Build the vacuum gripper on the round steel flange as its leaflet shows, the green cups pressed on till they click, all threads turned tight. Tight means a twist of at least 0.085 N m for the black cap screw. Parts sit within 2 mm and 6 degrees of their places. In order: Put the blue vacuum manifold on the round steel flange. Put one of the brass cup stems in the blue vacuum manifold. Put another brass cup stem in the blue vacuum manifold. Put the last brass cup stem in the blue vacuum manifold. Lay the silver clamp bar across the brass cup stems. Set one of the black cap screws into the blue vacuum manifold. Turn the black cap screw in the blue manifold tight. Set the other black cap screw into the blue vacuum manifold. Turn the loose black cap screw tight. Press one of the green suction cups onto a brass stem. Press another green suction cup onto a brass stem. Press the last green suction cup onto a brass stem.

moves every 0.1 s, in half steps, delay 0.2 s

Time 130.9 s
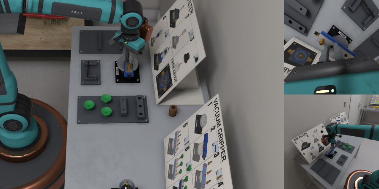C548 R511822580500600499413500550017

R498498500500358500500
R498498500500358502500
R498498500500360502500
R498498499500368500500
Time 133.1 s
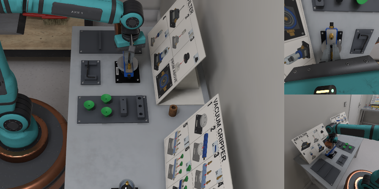C548 R511822580500600500403500477008

R496496498498640500500
R498496499500642500500
R496496497500642500500
R496496498500642500500
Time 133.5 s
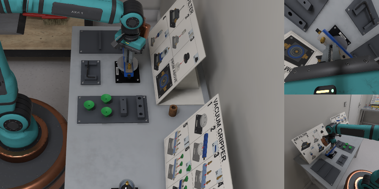C548 R511822580500600500422500562008

R496496499499640502500
R496496500497640501500
R496496499498640501500
R496496500498640500500
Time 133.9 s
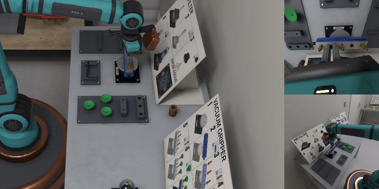C548 R512822580500600501481499598008

R496496500500642500500
R496496499500642500500
R496496500500642500500
R496496501501640502500
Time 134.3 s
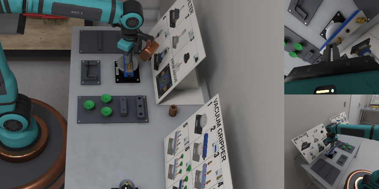C548 R512822580500600500566500575008

R496496499502640501500
R496496500501640503500
R496496501500640502500
R496496502500640502500
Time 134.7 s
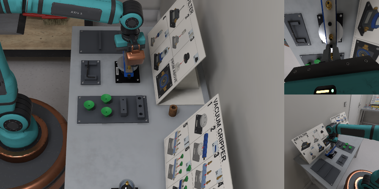C548 R511822580501600500599499515008

R496496501500640500500
R496496501500642500500
R498496501500618500500
R497496500501574501500
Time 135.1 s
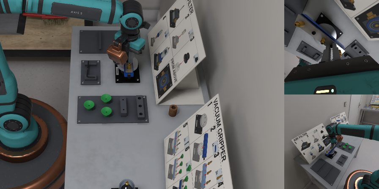C548 R511822580500600500580500439008

hold
hold
R497496501500502500500
hold
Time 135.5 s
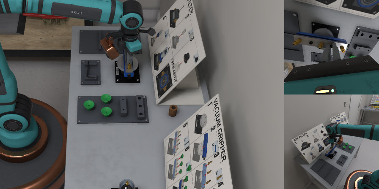C548 R511822580500600500548500412008

hold
R497496501500500500510
R497496501500500500509
hold
hold
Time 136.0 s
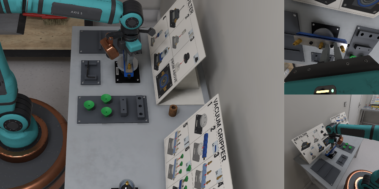C548 R511822580500600500547500412018

R500498500500492500500
R498498499500456500500
R498498499500412500500
R498498499500378500500
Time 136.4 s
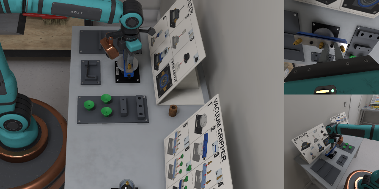C548 R511822580500600500549500413017

R498498499500364500500
R498498501500360500500
R498498501500360500500
R498498501500358500500
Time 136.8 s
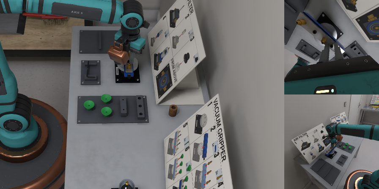C548 R511822580500600500592500461017

R498498500500360498500
R498498500500360498500
R498496499501360498500
R498496499500358500500
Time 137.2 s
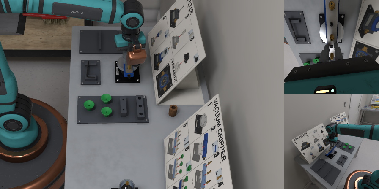C548 R511822580500600500587500549017

R498498499500358500500
R497498500500360500500
R497498499502360499500
R498498501502360499500
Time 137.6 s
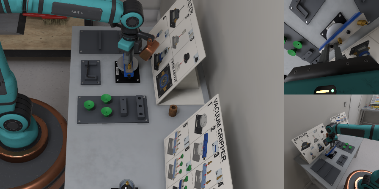C548 R511821580500600500535501594017

R498498500500360500500
R498498500500360500500
R498498499500360500500
R498498499500360500500
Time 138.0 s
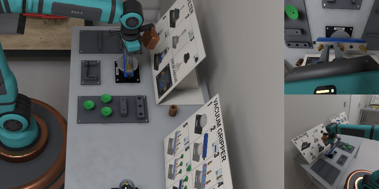C548 R511821580500600500448500585017

R499498499500360500500
R497498500500360500500
R498498501501360502500
R498498500500358502500
